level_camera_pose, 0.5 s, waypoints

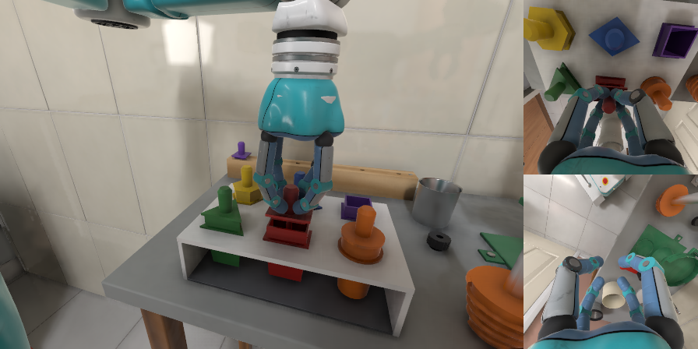R 360 17 22, 0 100 1, 57 -1 82, 32, tips 0 -23 123, 23 0 123, 0 23 123, -23 0 123. L 34 130 238, -3 100 -2, 84 4 54, 10, tips 0 9 123, 11 0 122, 0 -14 123, -12 0 122. Base. Head 44 23. Camera 245, 0 39 92, 100 0 0
R590504255500600501557499582032t500500500i500500500m500500500r500500500 L509532309497600498584504554010t500500500i500500500m500500500r500500500 B500500500 E500500

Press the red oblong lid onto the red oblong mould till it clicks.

R590504255500600501557499582033t500500499 L509536309497600498584503554000t500478485i467497471m499537470r533497472
